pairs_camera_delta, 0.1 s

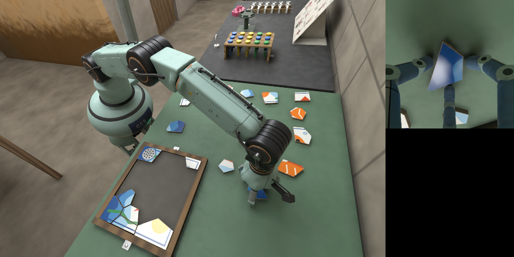R 195 188 573, 15 63 76, -99 16 5, 54, tips 0 -35 147, 30 17 147, -30 17 146. Base. Camera 596, -14 -64 -76

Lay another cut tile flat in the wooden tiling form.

position x=+0 y=+2 z=+2 rotation rx=+0.0 ry=+0.0 rz=+0.0 grip=-10 thumb thumb_x=+0 thumb_y=+5 thumb_z=+0 index index_x=-5 index_y=-3 index_z=+0 middle middle_x=+4 middle_y=-2 middle_z=+0 | base forward=+0 left=+0 turn_left=+0.0
